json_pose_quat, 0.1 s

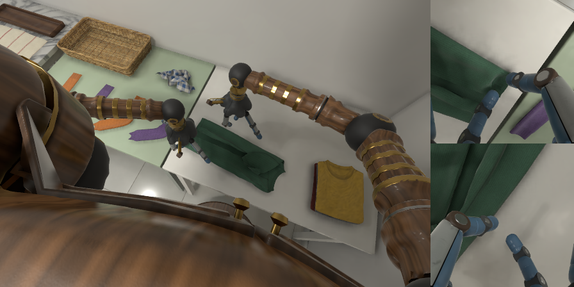R 571 128 95, -5 -1 -100, 95 -32 -4, 24, tips 0 -22 179, 143 0 161, 0 22 178, -146 0 157. L 401 297 63, 6 0 -100, -93 36 -5, 24, tips 0 22 179, 143 0 160, 0 -22 179, -146 0 157. Base. Camera 92 26 916, 38 15 -91, 37 -93 0
{"right": {"position": [0.571, 0.128, 0.095], "rotation": [0.011, -0.812, -0.584, 0.022], "gripper": 0.024, "thumb": [0.000, -0.022, 0.179], "index": [0.143, 0.000, 0.161], "middle": [0.000, 0.022, 0.178], "ring": [-0.146, 0.000, 0.157]}, "left": {"position": [0.401, 0.297, 0.063], "rotation": [0.026, -0.567, 0.823, -0.015], "gripper": 0.024, "thumb": [0.000, 0.022, 0.179], "index": [0.143, 0.000, 0.160], "middle": [0.000, -0.022, 0.179], "ring": [-0.146, 0.000, 0.157]}, "base": [0.000, 0.000, 0.000]}

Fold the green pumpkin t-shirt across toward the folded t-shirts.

{"right": {"position": [0.581, 0.163, 0.092], "rotation": [0.014, -0.817, -0.577, 0.017], "gripper": 0.025, "index": [0.146, 0.000, 0.158], "middle": [0.000, 0.023, 0.179]}, "left": {"position": [0.402, 0.297, 0.062], "rotation": [0.025, -0.564, 0.825, -0.015], "index": [0.146, 0.000, 0.157]}}
